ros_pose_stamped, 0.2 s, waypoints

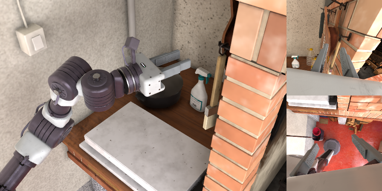R 285 -232 407, 39 19 -90, 38 -93 -3, 104. L 651 -43 718, 94 -33 4, -33 -94 0, 35. Camera 115 -402 1150, 55 52 -65, 67 -74 -2
right_pose: {position: {x: 0.2847, y: -0.2324, z: 0.4075}, orientation: {x: -0.958, y: -0.184, z: -0.214, w: 0.059}}
right_gripper: {position: 0.1040}
left_pose: {position: {x: 0.6509, y: -0.0430, z: 0.7176}, orientation: {x: 0.683, y: -0.115, z: 0.711, w: 0.120}}
left_gripper: {position: 0.0351}

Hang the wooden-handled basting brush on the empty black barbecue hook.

right_pose: {position: {x: 0.2850, y: -0.2335, z: 0.4073}, orientation: {x: -0.957, y: -0.183, z: -0.215, w: 0.059}}
left_pose: {position: {x: 0.6515, y: -0.0446, z: 0.7174}, orientation: {x: 0.684, y: -0.115, z: 0.710, w: 0.120}}
